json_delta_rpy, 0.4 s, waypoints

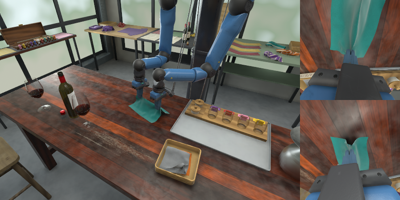R 419 -199 74, 3 0 -100, -99 15 -3, 2. L 446 -33 69, 3 0 -100, -99 16 -3, 2. Base. Camera 1130 426 724, -64 -49 -59, -60 80 -1

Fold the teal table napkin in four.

{"right": {"position": {"x": 24.6, "y": 7.6, "z": 36.3}, "rotation": {"roll": 0.0, "pitch": -2.9, "yaw": 1.5}, "grip": 0.05}, "left": {"position": {"x": 18.4, "y": 7.6, "z": 35.3}, "rotation": {"roll": 0.0, "pitch": -2.3, "yaw": 1.5}, "grip": 0.05}, "base": {"forward": 0.0, "left": -0.1, "turn_left": 0.0}}
